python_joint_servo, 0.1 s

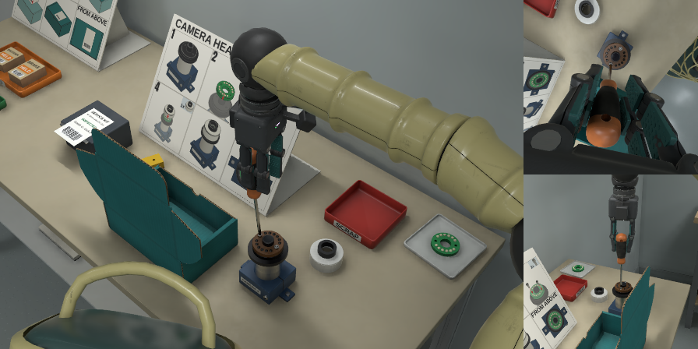R joints 131 6 78 90 -50 -85 -18, 603 217 1068, 1 -1 -100, -100 -10 -1, 32. Torso joints 434. Camera -58 -207 1832, 60 39 -70, 54 -84 1
arm.servo_j([2.287, 0.112, 1.359, 1.574, -0.872, -1.484, -0.314])
arm.gripper.move(0.032)
torso.move(0.434)

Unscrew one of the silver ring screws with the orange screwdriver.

arm.servo_j([2.207, 0.121, 1.443, 1.569, -0.936, -1.547, -0.765])
arm.gripper.move(0.022)
